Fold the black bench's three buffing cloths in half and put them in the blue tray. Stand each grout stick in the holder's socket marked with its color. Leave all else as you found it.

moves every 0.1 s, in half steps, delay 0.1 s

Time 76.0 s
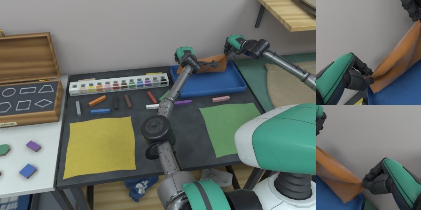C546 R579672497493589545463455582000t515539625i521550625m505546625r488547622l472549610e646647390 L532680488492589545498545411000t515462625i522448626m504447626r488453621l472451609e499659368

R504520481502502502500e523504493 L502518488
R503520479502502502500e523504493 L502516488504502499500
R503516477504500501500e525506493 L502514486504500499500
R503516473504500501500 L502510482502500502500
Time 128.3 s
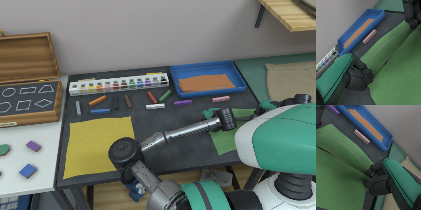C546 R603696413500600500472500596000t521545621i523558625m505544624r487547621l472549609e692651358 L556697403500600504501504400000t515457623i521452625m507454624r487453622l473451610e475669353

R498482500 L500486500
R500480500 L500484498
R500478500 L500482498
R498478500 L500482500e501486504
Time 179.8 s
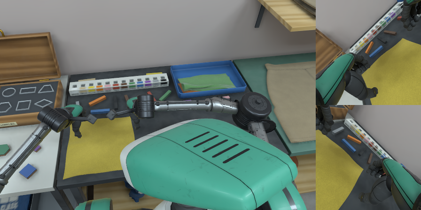C546 R475683401499600506469494595058t515511624i521583626m504584626r488584622l472586610e571646380 L428683393500600509501509400057t515489624i521417625m504417625r487417622l472414609e388657292

R483524480496500499500 L484526482494500501500
R484526482496500499500 L484526482
R486526484496500499500 L486526484496500501500
R488524483496500499500 L488524485496500501500
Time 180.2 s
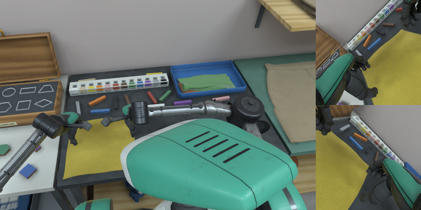C546 R472689397499600503469497595058t515511624i521583626m504584626r488584622l472586610e566648380 L424689389500600505500505400057t515489624i521417625m504417625r487417622l472414609e388656286

R490520487 L490522487
R495512493 L493512493498500500500
hold
L500500500
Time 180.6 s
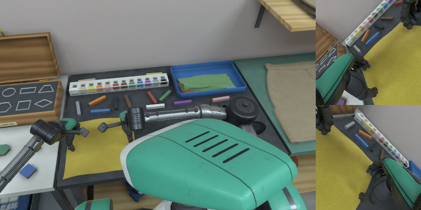C546 R470693394500600501469499595058t515511624i521583626m504584626r488584622l472586610e564650380 L422693386500600503500503400057t515489624i521417625m504417625r487417622l472414609e388655283

hold
R500500500
R500504500e502496500 L500504500
R500510500e500498500 L500510500
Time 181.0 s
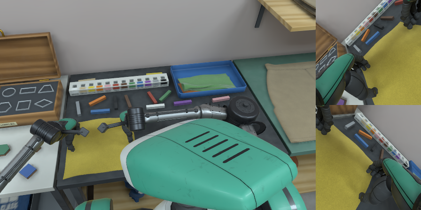C546 R470693395500600501469499595058t515511624i521583626m504584626r488584622l472586610e564650380 L422694386500600503500503400057t515489624i521417625m504417625r487417622l472414609e388655283

R500512500e500502500 L500514500
R500512498 L500514498
R500510498 L500510500
R500510500 L500510500
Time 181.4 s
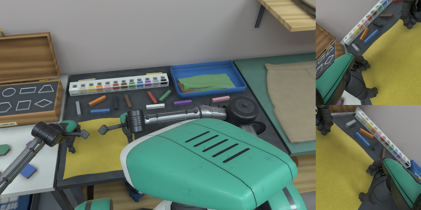C546 R470696394500600501469499595058t515511624i521583626m504584626r488584622l472586610e564650380 L422697386500600502500502400057t515489624i521417625m504417625r487417622l472414609e388655283

R500508500 L502508500
R500508500 L502506500
L500508500
Lt501501501
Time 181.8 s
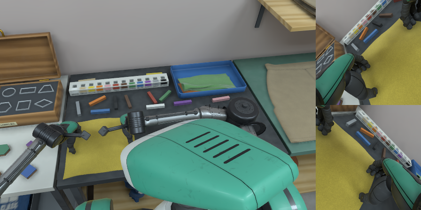C546 R469697394500600501469499595058t515511624i521583626m504584626r488584622l472586610e564651380 L422698386500600503500503400057t514489624i521417625m504417625r487417622l472414609e388655283

hold
hold
R500506500500500500500t500505500i500495500m500495500r500495500l500496500 Lt501495500i500505500m500505500r500505500l500504500
Lt501496500
Ri500495500m500495500r500495500 Lt501496500i500505500m500505500r500505500l500504500
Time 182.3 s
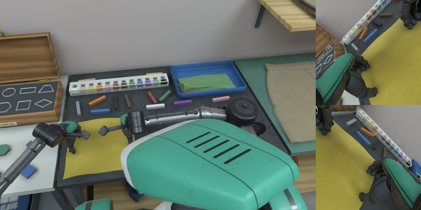C546 R469697394500600501469499595055t514511624i521581626m504582626r488581622l473583610e564651380 L422697386500600502500502400054t514489625i521419625m504419625r487419622l472417609e388655283

Rt501505500i500495500m500494500r500495500l500497500 Lt501496500i500505500m500505500r500505500l500504500
Ri500495500r500495500l500497500 Lt501495500i500505500m500505500r500505500l500504500
Rt501500500i500495500m500494499r500495500l500497500 Li500505500m500505500r500506500l500504500
Ri500494500m500494499r500495500l500497500 Li500505500m500505500r500506500l500504500
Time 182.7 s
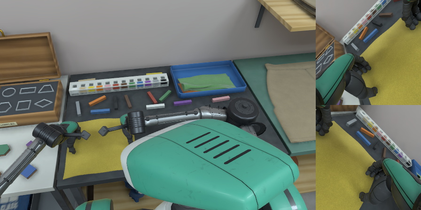C546 R469697394500600501469499595049t514512624i521574626m504577626r488575622l472579610e564651380 L422697386500600502500502400047t514488624i521426625m504426625r487426622l472422609e388655283

Ri500494500m500494500r500495500l500497500 Lt501494500i500505500m500505500r500506500l500504500
Ri500494500m500495500r500495500l500497500 Li500505500m500505500r500506500l500505500
Ri500494500m500495500r500495500l500496500 Li500505500m500505500r500506500l500505500
Ri500494500m500495500r500495500 Lt501493500i500505500m500505500r500506500l500505500
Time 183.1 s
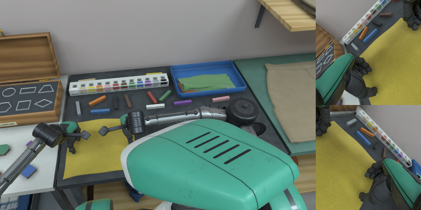C546 R469697394500600501469499595042t515511624i521567626m504571625r488568622l472576610e564652380 L422698386500600502500502400041t514488625i521432625m504432625r487433622l472428609e388655283

Ri500494500m500495500r500495500l500496500 Li500505500m500505500r500506500l501505500
Ri500494500m500495500r500495500l500496500 Lt501492500i500505500m500505500r500506500l501506500
Ri500493500m500494500r500495500l500496500 Lt501497500i500505500m500505500r500506500l500506500
Ri500492499m500495500r500495500l500495500 Li500505500m500505500r500506500l500505500
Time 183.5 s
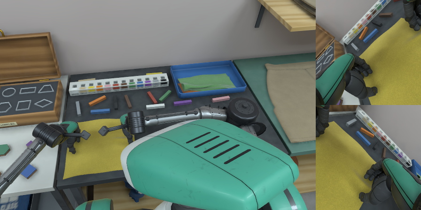C546 R469697394500600501469499595037t515511624i521562626m504564625r488562622l472571610e564652380 L422697386500600502500502400034t514487625i521438626m504438625r487441622l473435609e388655283

Ri500496499m500495500r500495500l500495500 Li500506500m500505500r500506500l500506500
Rm500494499r500495500l500494500 Li500506500m500505500r500506499l500506500
Rm500494500r500495500l500494500 Li500506500m500506500r500506499l500506500
Rm500495500r500495500l500494500 Li500506500m500506500r500505500l500506500
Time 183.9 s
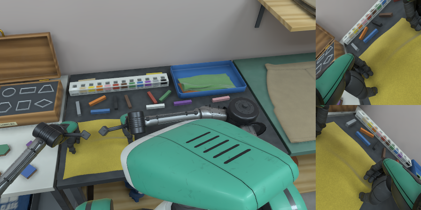C546 R470697394499600501469499595030t515512624i521559626m504556625r488555622l472563610e564651380 L422697386500600502500502400027t514488625i521446626m504446626r487450621l472443610e388655283

Rm500495500r500495500l500494500 Li500506499m500506500l500506500
Rm500497499r500495500l501494500 Li500506498m500506499l500506500
Rt501520498i499492497m500496498r500498500l501493500 Lt502477497i500508497m500505497
Rt502535493i499484494m501492496 L500508498t503462491i499513494m501508495
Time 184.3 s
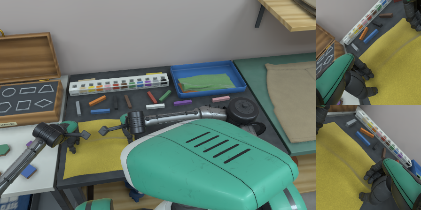C546 R469697395500600501469499595029t515511624i521557626m504554625r488550622l472556610e564651380 L422697387500600503500503400022t515488625i521453624m504450626r487453622l472450610e388655283

Rt504545486i499480491m501490495l500496499 Lt505452484i498517491m501509494
Rt504533487i499484493m501490496r500497500l500496499 Lt504467486i498515492m501509496
Rt503526489i499485494m500491497 Lt504472488
Rt503527488i500483493m500491497l500498500 Lt504473488
